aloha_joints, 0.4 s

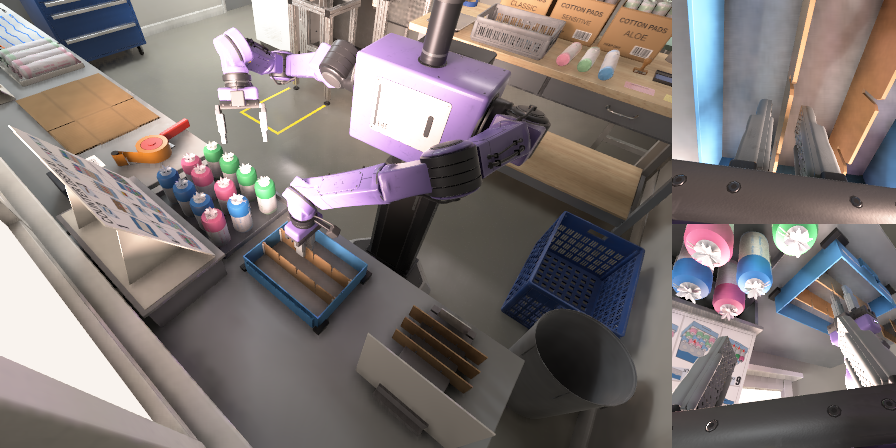R joints 148 117 56 137 -48 -109 19, 374 -334 277, 37 37 -85, -71 70 0, 94. L joints 103 -7 55 83 -51 -66 3, 432 -87 54, 0 0 -100, 100 -6 0, 24. Torso joints 776. Base. Camera 829 268 808, -53 -35 -77, -59 81 5
[1.801, -0.122, 0.953, 1.443, -0.886, -1.154, 0.061, 0.25, 2.577, 2.049, 0.971, 2.389, -0.831, -1.903, 0.330, 1.00, 0.776, 0.000, 0.000, 0.000]

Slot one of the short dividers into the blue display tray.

[1.938, 0.054, 0.959, 1.629, -0.847, -1.171, 0.027, 0.32, 2.578, 2.044, 0.970, 2.389, -0.832, -1.901, 0.333, 1.00, 0.775, 0.000, 0.000, 0.000]
